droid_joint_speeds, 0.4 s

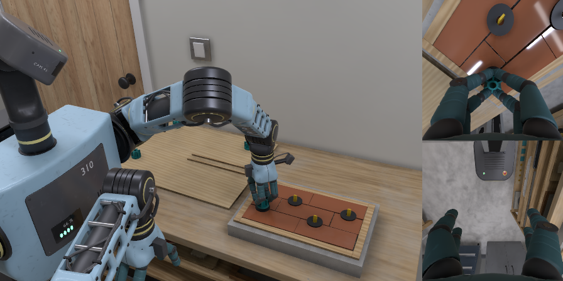R joints 91 23 -80 128 98 -98 15, 284 -21 211, 0 0 -100, 0 100 0, 112, tips 19 -66 131, 19 66 131, -19 66 131, -19 -66 131. L joints 122 -12 130 123 -105 -47 42, 327 434 85, -1 1 -100, 71 -70 -1, 0, tips 19 9 129, 19 -6 129, -19 -8 128, -19 7 129. Torso joints 747. Base. Camera 676 -406 832, -44 73 -52, 88 47 -7

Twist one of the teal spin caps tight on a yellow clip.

[0.00, 0.00, 0.00, 0.00, 0.00, 0.00, 0.00, 0.00, 0.000, 0.000, 0.000, 0.000, 0.000, 0.000, 0.000, 0.000, 0.000, 0.000, 0.000, 0.000, 0.17, 0.16, 0.14, -0.01, -0.23, 0.21, -2.10, 1.00, 0.000, 0.000, 0.000, 0.000, 0.000, 0.000, 0.000, 0.000, 0.000, 0.000, 0.000, 0.000, 0.000, 0.000, 0.000, 0.000]
